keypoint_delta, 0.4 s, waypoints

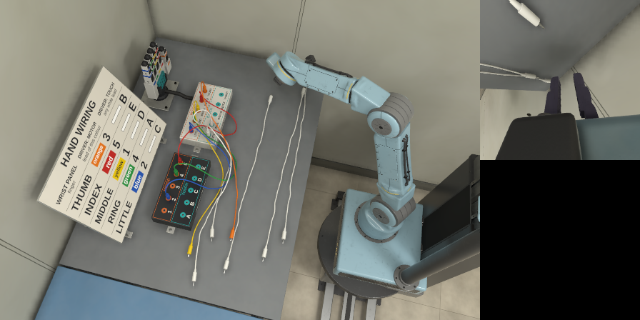R 169 1200 899, 2 87 49, -68 -35 65, 19. Base. Camera 1296, 1 90 43, 100 -1 0

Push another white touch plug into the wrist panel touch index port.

R562517499532467548514478528
